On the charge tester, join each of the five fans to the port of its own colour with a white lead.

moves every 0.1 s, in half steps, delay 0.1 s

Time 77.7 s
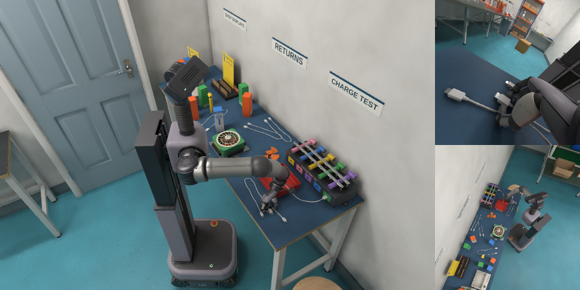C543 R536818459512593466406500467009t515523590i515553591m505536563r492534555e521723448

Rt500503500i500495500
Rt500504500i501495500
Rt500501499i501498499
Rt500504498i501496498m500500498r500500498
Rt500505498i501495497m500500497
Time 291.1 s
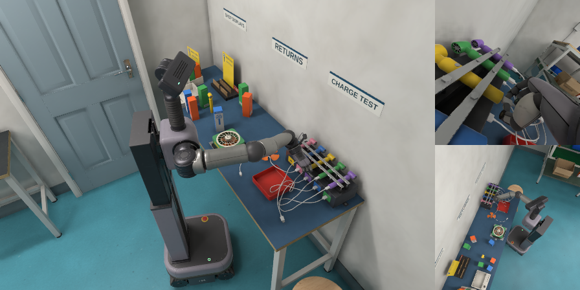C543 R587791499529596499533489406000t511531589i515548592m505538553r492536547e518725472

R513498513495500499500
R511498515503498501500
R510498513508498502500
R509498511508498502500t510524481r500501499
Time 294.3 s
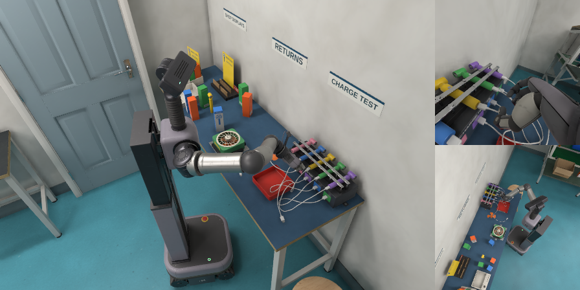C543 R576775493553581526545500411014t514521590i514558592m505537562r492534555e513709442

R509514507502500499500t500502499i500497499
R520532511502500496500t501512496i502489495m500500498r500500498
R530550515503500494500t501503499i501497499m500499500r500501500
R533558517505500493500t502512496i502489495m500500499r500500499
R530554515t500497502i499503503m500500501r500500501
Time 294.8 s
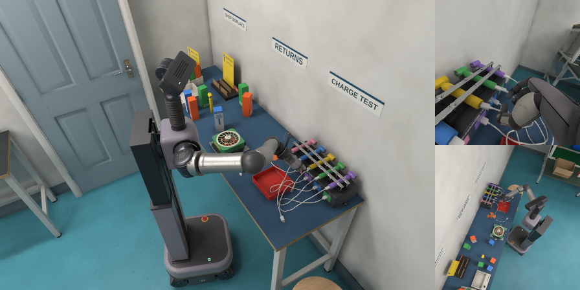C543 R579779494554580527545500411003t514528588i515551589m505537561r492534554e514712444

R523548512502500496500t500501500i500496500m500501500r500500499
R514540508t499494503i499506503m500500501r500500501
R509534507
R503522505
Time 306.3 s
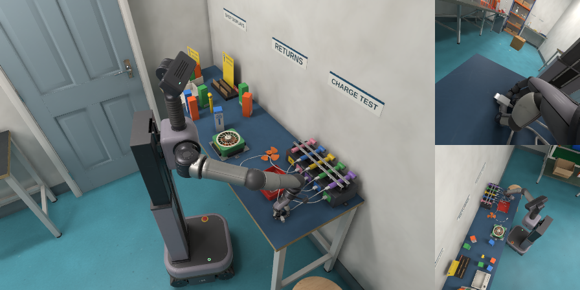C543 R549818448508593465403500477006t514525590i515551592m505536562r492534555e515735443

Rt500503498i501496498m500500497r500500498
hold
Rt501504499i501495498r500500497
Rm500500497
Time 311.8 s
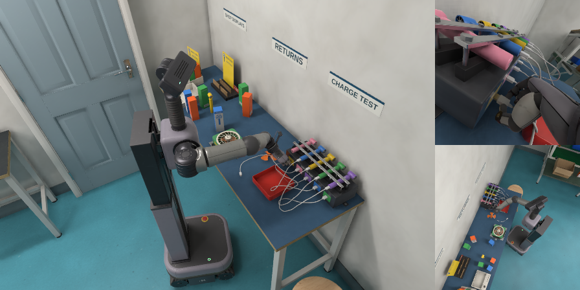C543 R569809529540590515544495410005t515526591i515549592m506538553r492536547e514730487

hold
hold
R501498502
hold
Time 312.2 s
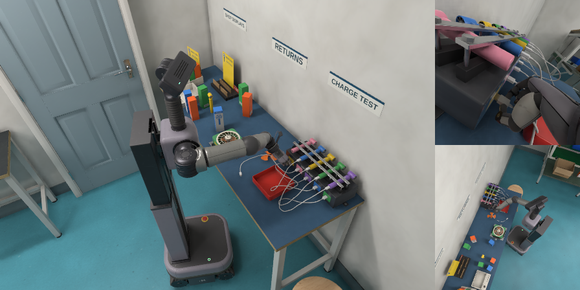C543 R569809529540590515544495410005t515526591i515549592m506538553r492536547e514731487

hold
hold
hold
R501500502500498500500t501513494i503487492
R501500502500496500500t501514493i503486491
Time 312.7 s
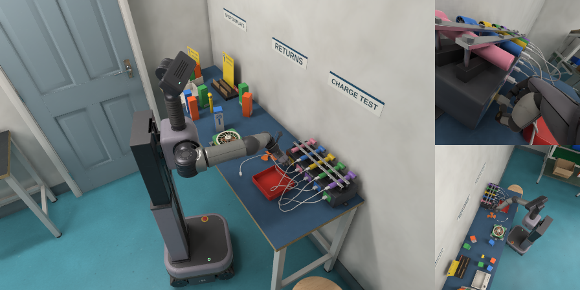C543 R569809529540590515544495410005t515526591i515549592m506538553r492536547e514731487

R504500502501498497500
R506498506502504496500
R507498508504508491500
R508498509505512488500
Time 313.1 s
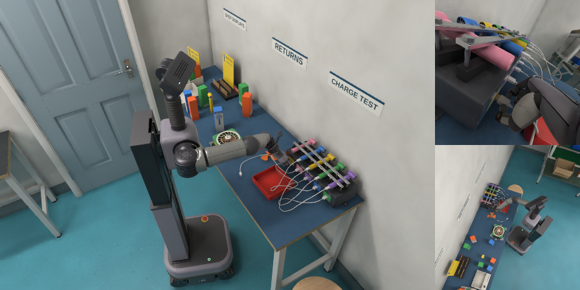C543 R570809529541590515544495410005t514526591i515549592m506538553r492536547e514731487

hold
R507498505503506494500
hold
hold
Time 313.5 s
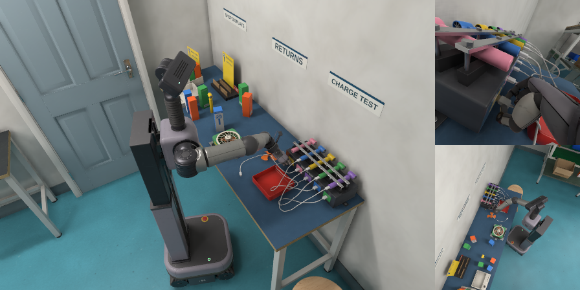C543 R570809530546587515539495408005t513526590i515550592m506538553r492536547e513732489

hold
hold
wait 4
R505498504508502498500t504517492i504484489
R507500505515502494500t505525484i506477481m500500501
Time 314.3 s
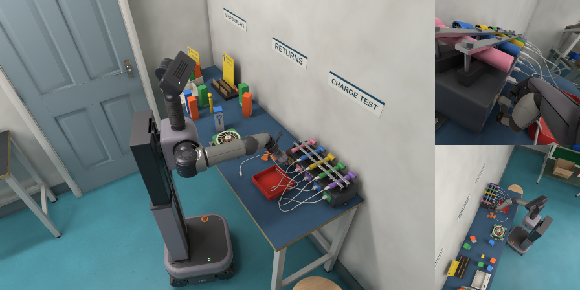C543 R570809530546587515539496408005t513526590i515550592m506538553r492536547e513732489

R510500506507504489500t506528481i507475478
R513498506496506486500t506529479i507474477
R515498510500506493500
R517496509509504499500m500500499
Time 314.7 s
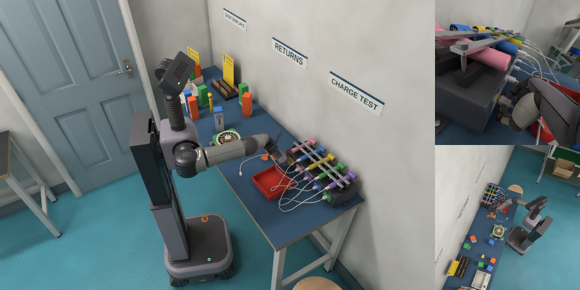C543 R570809530551584517537496407005t513526590i515550592m506538553r492536547e513733489

R519496509504500500500
R518496508494500497500
R518496508495500496500
R518496508504500500500
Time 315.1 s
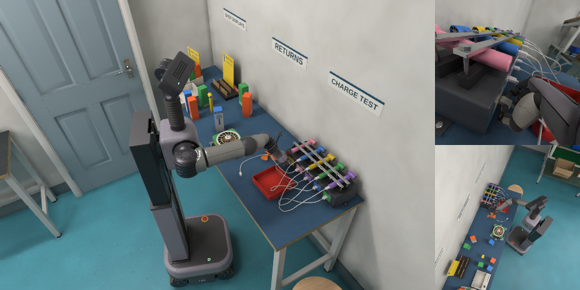C543 R571809531552584517536497407004t512527590i515551592m506538553r492536547e512733490

R515496505511500503500
R515496505
hold
hold
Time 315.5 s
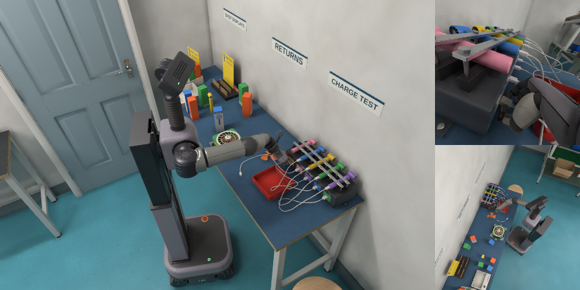C543 R572809531551584520535500407004t511528590i515551592m506538553r492536547e513733489

hold
R511498503495492496500t507525482i506474479m500500501
R509498499490486494500t505515493i503485490m500499504r500499503
R508498498490480494500t503499500i500502498m500498507r500500506
R503498498494480497500t503491500i499509499m500500506r500499506
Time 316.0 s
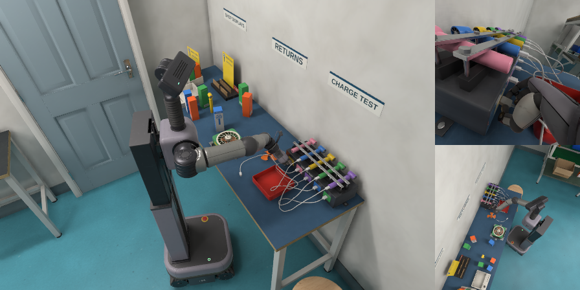C543 R572809531551584520538498408004t511528590i515551592m506537554r492536547e513733489

R501500497497484499500t503490501i498510499m500500505r500499506
R497496495t502490500i498509500m500500504r500499506
R490478494500494500500t500497500i499503500r500499505
R481454491r499500504
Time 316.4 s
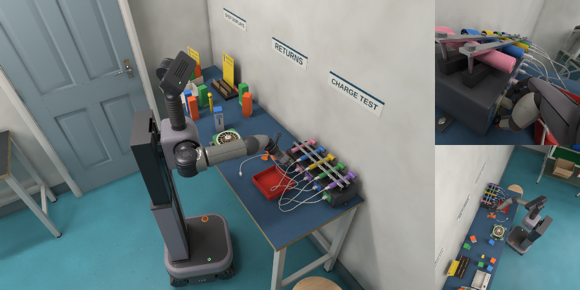C543 R572809531550584522546495412017t514519591i514560591m506536561r492534555e514731487

R461434481506500499500i500498500r499500502
R442426472510502497500t500501500r500500499
R433432470510504497500i500499500r500500498
R437444472510504497500
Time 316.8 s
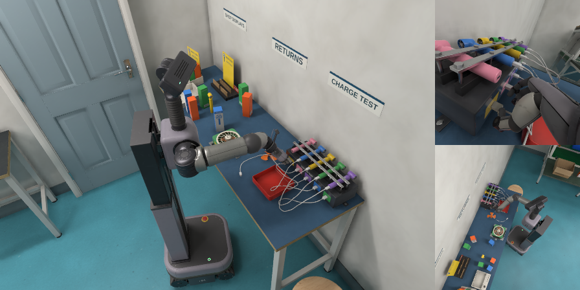C543 R568801528551583524547497412017t514518590i514560591m506536562r491534558e516722482

R457464481
Rr500500499
hold
hold
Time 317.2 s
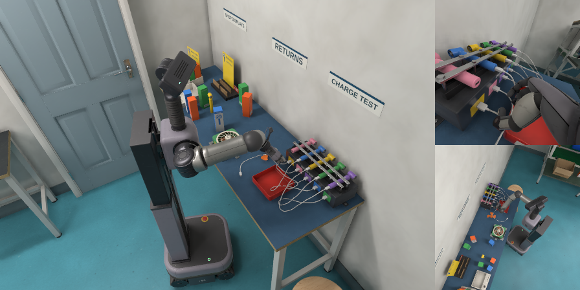C543 R560794524552581527546500411016t514519590i514560591m506536562r491534556e516714476

hold
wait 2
R483504503498516501500t500502500i500498500
R468508505498532504500t500508498i501493498m500500498r500500498
R453512507499546505500t500503499i500497499m500501500r500500499
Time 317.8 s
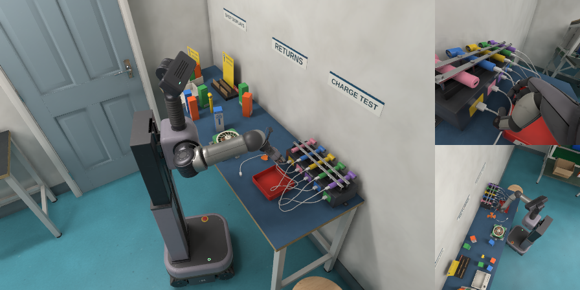C543 R559794524553581525542500409015t514520590i514559591m506536562r491534556e516714477

R448512507497550506500t501509497i501492497m500500498r500500498
R446512506499552505500t500497501i499503501m500500501r500500501
R446512506497552506500
R446512506500554507500i499505502
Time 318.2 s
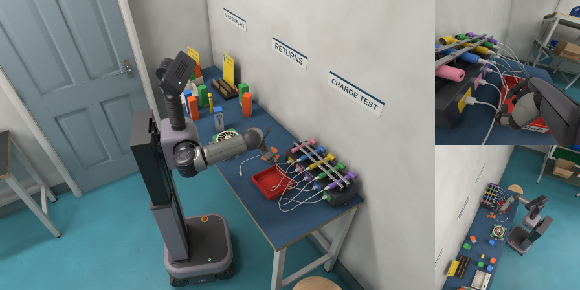C543 R551796525555583509517500401008t514525589i515554590m506536561r491534554e515719483

R446514506500554507500
R447514508500552507500
R448512507500552507500
R448512507501552506500
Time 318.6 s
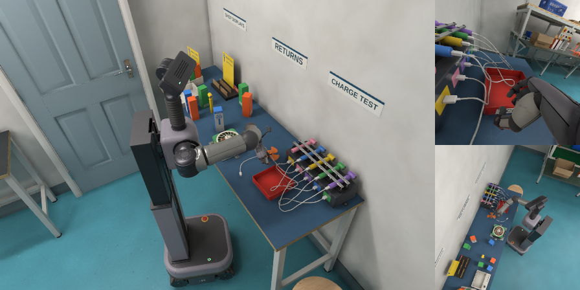C543 R543799525552585493488500401013t514521590i514558591m506536562r491534555e513725489

R450512506501552506500
R449514504503552505500
R449514504504552507500
R449514504504552507500
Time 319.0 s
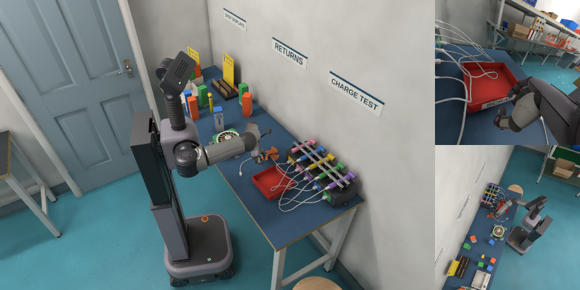C543 R535801526545587480460500408013t514521590i514558591m506536562r491534555e511730493

R449512504504554507500
R449512504503552505500
R449512504503552505500e497516502
R449512504503552505500e498510497
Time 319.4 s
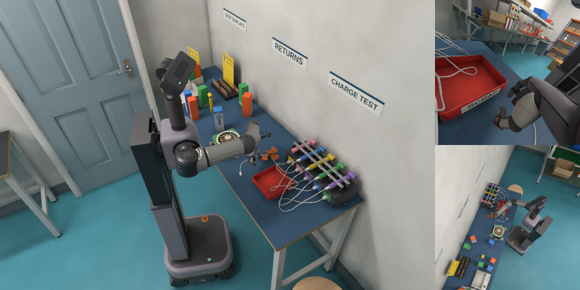C543 R527803526535589471435500424013t514521590i514558591m506536562r491534555e511735494

R449514504505554504500e502514492
R449514504505554504500
R451514503506554503500
R451512503506552503500
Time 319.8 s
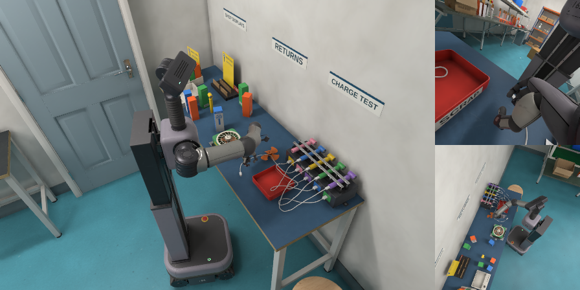C543 R519805527523590464416500445013t514521590i514558591m506536562r491534555e511737493

R451512503506552503500
R450512502506552503500
R450512502506552503500
R450512502506552503500
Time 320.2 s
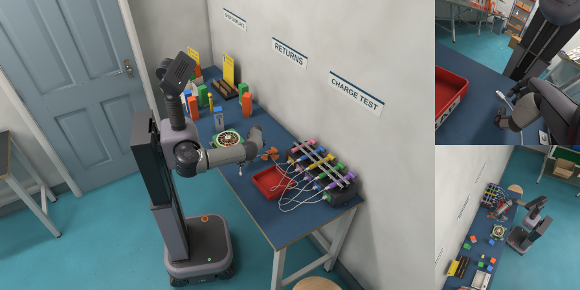C543 R511808527512592462404500471013t514521590i514558591m506536562r491534555e512740488

R455512503505548501500
R469508502505534501500
R482504501
hold
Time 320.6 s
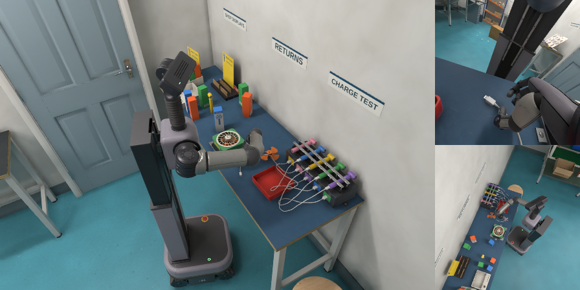C543 R504809527502593464400500495013t514521590i514558591m506536562r491534555e514742481

R497500499500502500500
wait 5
R498500501
hold
hold
R500512488500502500500
R500524477
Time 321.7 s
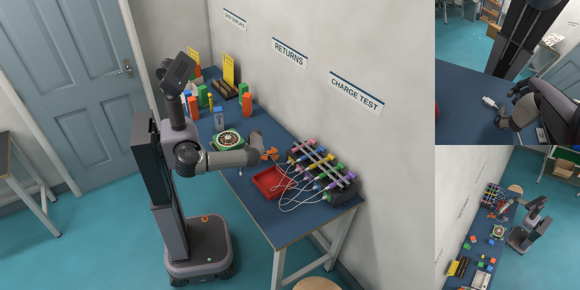C543 R503810527501593464400500497013t514521590i514558591m506536562r491534555e514742480

R502534468500504500500
R501538469
R500536477
R499534487500502500500
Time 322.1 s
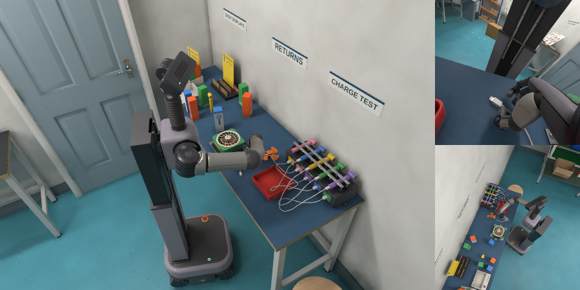C543 R504814523500593464400500498013t514521590i514558591m506536562r491534555e515744477

hold
hold
R498504501
hold
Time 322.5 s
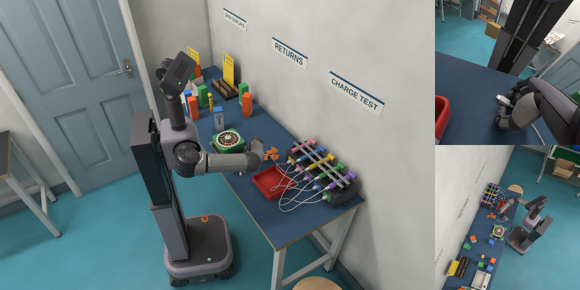C543 R504818522500593464400500499013t514521590i514558591m506536562r491534555e514746476

hold
R498502501t500504501i500496501
R498500501
Ri500496501
Rt500503500i501495500
Rt500503500i501495500
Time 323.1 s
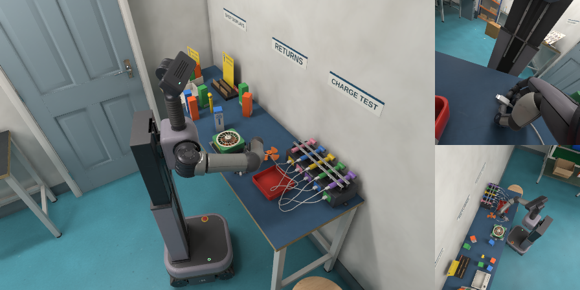C543 R504818522500593464400500499009t515524591i515554592m506536562r491534555e514746476

Ri501495500
Rt499503500i500495500
Ri500495500
Rt500499500i500499500
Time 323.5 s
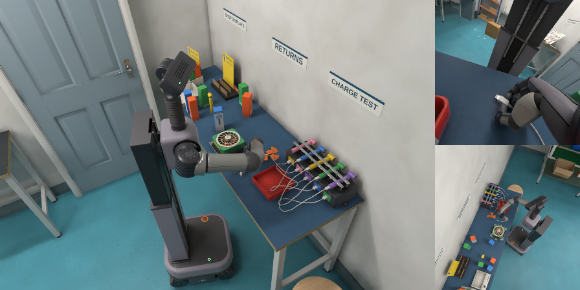C543 R504818522500593464400500499004t515526590i515549592m506536562r491534555e514746476

Rt500502499i501498498m500500499r500500499
Rt500503498i501497497m500500497r500500497
R500500500t500504498i501496498
Rt500504499m500500497
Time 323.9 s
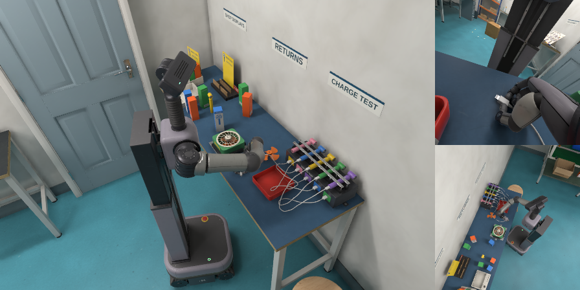C543 R504818522500593464400500499003t515526590i516548591m506536560r491534554e514746476

Rt500502500i500497500m500500497r500500498
R498488501t500504499i500496498r500500498
R500466500m500500497r500500498
R503440501499496498500i501495497r500500498
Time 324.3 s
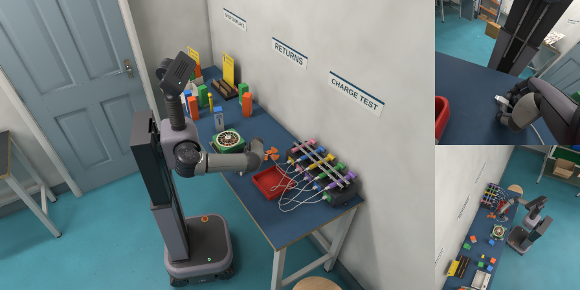C543 R504818522500593464400500499003t515526590i515548592m506536557r491534551e514746476

R507420505501488497500t500506498m500500497r500501498
R514412508500476496500r500501498
R521414513500464496500r500501498
R528418516500454493500
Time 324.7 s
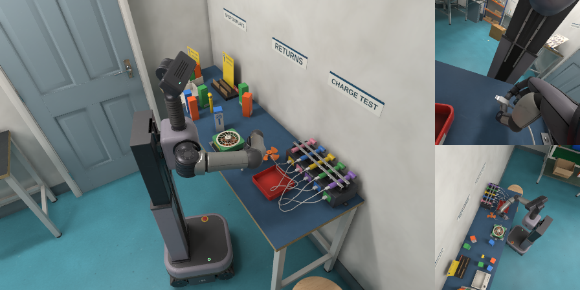C543 R505806522504593465400501492003t515527590i516548592m506536554r491535549e516739475

R532422518500450493500t501505498m500501499r500501499
R532422518500448493500e495432540
R533424517500448493500e490420546
R533424517502448492500e487412540
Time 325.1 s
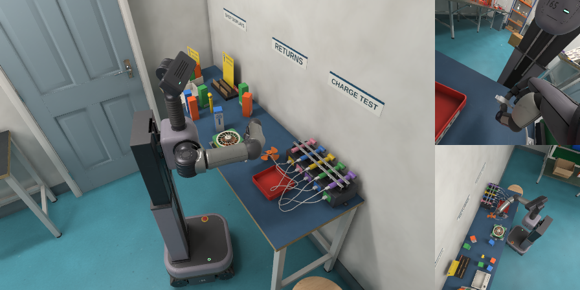C543 R511793525517593468406505465003t515527590i516548592m506537553r491536547e516731481

R533424517502448492500e482412536
R532424516503448494500e480418530
R532424516503448494500e480426521
R534424515503448494500e477424516
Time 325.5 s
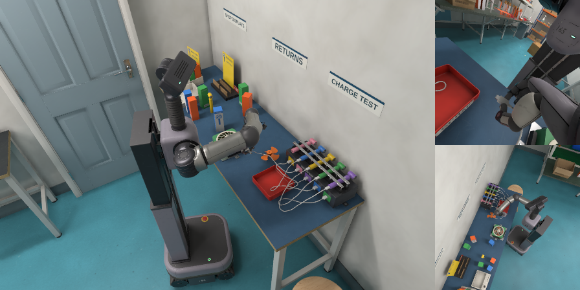C543 R517781528529593476420509441003t515527590i516548592m506537553r491536547e514717486

R534424515503448494500e477430509
R533424513503448494500e479434503
R533424513504448495500e476432498
R533424513504448495500e474432495
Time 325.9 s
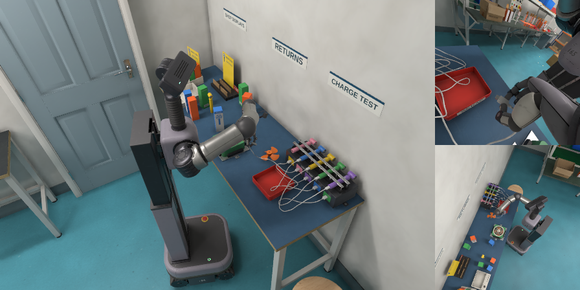C543 R523770531537592487440513421003t515527590i516548592m506537553r491536547e510705488

R534424510503448498500e473434490
R532422507502448499500e468432489
R531422505500448500500e469436483
R529422502497448499500e468438482
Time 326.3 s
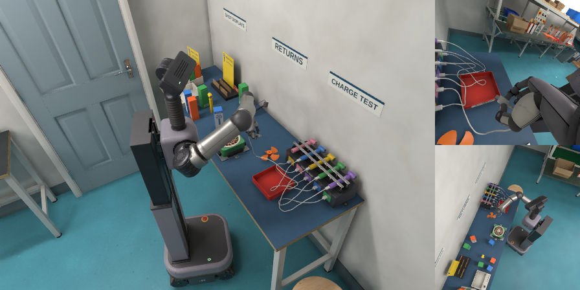C543 R528758533540592500465515407003t515527590i516548592m506537553r491536547e506695487

R528420500497448499500e466438478
R527420495496448500500e469444474
R527420495494448501500
R527426491493448500500
